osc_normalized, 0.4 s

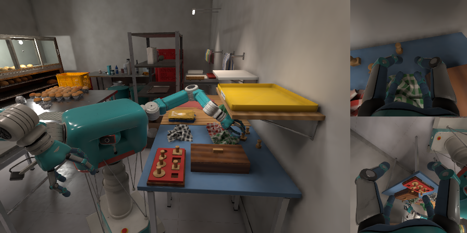R 497 -239 210, 7 42 -91, -72 65 24, 100, tips 0 -57 123, 56 0 123, 0 56 123, -56 0 123. L 543 562 104, 66 46 -59, 75 -34 57, 37, tips 0 25 123, 25 0 123, 0 -25 123, -25 0 123. Base. Camera 1018 -269 567, -73 57 -38, 62 78 -2

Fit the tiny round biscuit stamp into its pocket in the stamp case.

[0.000, 0.000, 0.000, 0.000, 0.000, 0.000, -0.58, 0.000, 0.000, 0.000, 0.000, 0.000, 0.000, 0.000, 0.000, 0.000, 0.000, 0.000, 0.000, 0.194, 0.353, -0.105, -0.116, 0.163, 0.053, 0.41, 0.000, 0.000, 0.000, 0.000, 0.000, 0.000, 0.000, 0.000, 0.000, 0.000, 0.000, 0.000, 0.000, 0.000, 0.000]
